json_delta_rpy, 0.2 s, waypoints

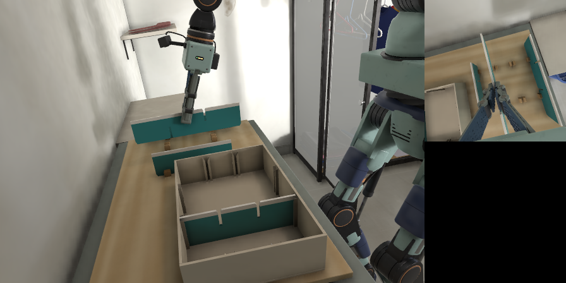R 605 -120 953, 33 -4 -94, -13 -99 -1, 3. Base. Camera 709 569 1213, -20 -87 -44, -95 29 -13

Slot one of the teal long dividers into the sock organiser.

{"arm": {"position": {"x": -3.0, "y": 17.5, "z": 23.2}, "rotation": {"roll": 0.0, "pitch": 0.0, "yaw": 5.7}, "grip": 0.00}}
